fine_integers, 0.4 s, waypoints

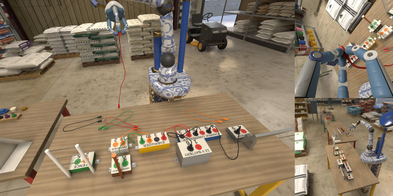R 355 -309 611, 79 10 -61, -61 -6 -79, 8, tips 0 -10 145, 13 4 146, -12 3 145. Base. Camera 1004 -273 714, -80 8 -60, 14 99 -6
35461,-30859,61079,-17484,15633,-7605,796,0,-998,14486,1264,444,14594,-1217,311,14528,0,0,0

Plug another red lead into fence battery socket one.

41180,-18373,52454,-18985,13231,-6392,0,0,-703,14306,64,43,13994,-43,-67,13876,0,6,0
